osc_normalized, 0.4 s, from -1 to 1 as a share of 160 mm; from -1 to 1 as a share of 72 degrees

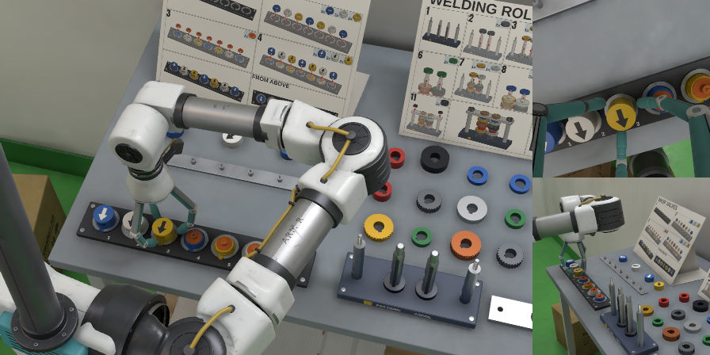R 358 59 34, 0 0 -100, -63 -78 0, 50, tips 0 -31 197, 27 16 199, -27 16 199. Base. Camera -313 -524 1468, 49 26 -83, 41 -91 -4

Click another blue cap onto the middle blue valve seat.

[0.003, 0.003, 0.093, 0.000, 0.000, 0.000, 0.40, 0.000, 0.000, 0.000, 0.000, 0.000, 0.000, -0.002, 0.002, 0.007, 0.000, 0.000, 0.000]
